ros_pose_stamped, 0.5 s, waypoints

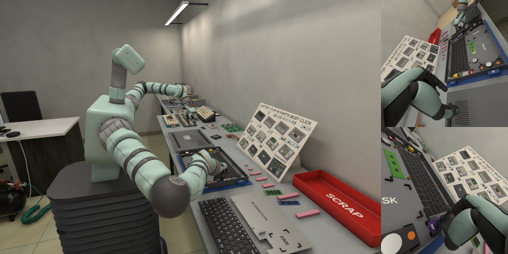R 475 -188 30, 22 13 -97, 83 49 26, 0, tips 17 37 67, 15 40 105, 5 36 63. L 451 250 161, 1 0 -100, -57 82 0, 21, tips 13 -16 104, 12 -62 105, 6 -36 62. Base. Camera 172 -907 534, 22 92 -32, 97 -24 -3
right_pose: {position: {x: 0.4746, y: -0.1878, z: 0.0295}, orientation: {x: 0.493, y: 0.860, z: 0.113, w: 0.064}}
right_gripper: {position: 0.0000}
right_thumb: {thumb_x: 0.0174, thumb_y: 0.0369, thumb_z: 0.0674}
right_index: {index_x: 0.0146, index_y: 0.0400, index_z: 0.1046}
right_middle: {middle_x: 0.0050, middle_y: 0.0363, middle_z: 0.0627}
left_pose: {position: {x: 0.4510, y: 0.2503, z: 0.1614}, orientation: {x: -0.299, y: 0.954, z: -0.001, w: 0.003}}
left_gripper: {position: 0.0209}
left_thumb: {thumb_x: 0.0126, thumb_y: -0.0158, thumb_z: 0.1045}
left_index: {index_x: 0.0122, index_y: -0.0623, index_z: 0.1055}
left_middle: {middle_x: 0.0055, middle_y: -0.0362, middle_z: 0.0623}
base: {forward: 0.0000, left: 0.0000, turn_left: 0.000}

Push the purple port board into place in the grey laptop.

right_pose: {position: {x: 0.4766, y: -0.1883, z: 0.0290}, orientation: {x: 0.493, y: 0.860, z: 0.113, w: 0.064}}
right_thumb: {thumb_x: 0.0182, thumb_y: 0.0374, thumb_z: 0.0675}
right_index: {index_x: 0.0138, index_y: 0.0408, index_z: 0.1052}
right_middle: {middle_x: 0.0050, middle_y: 0.0363, middle_z: 0.0626}
left_pose: {position: {x: 0.4511, y: 0.2502, z: 0.1613}, orientation: {x: -0.299, y: 0.954, z: -0.001, w: 0.003}}
left_thumb: {thumb_x: 0.0128, thumb_y: -0.0158, thumb_z: 0.1045}
left_index: {index_x: 0.0121, index_y: -0.0621, index_z: 0.1054}
left_middle: {middle_x: 0.0055, middle_y: -0.0363, middle_z: 0.0625}
base: {forward: 0.0000, left: -0.0002, turn_left: 0.000}
